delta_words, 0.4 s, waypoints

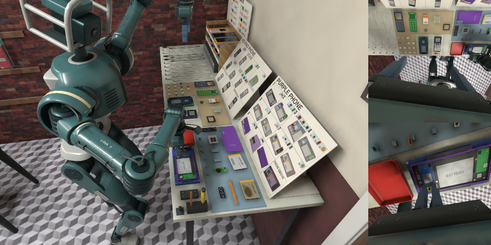R -40 747 681, 0 100 0, 10 0 -100, 11. L 3 375 1028, 0 100 0, -11 0 -99, 110. Base. Camera 776, -1 65 76, 100 2 0

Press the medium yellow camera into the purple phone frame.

R up 1 open 4 L right 0 B500500500
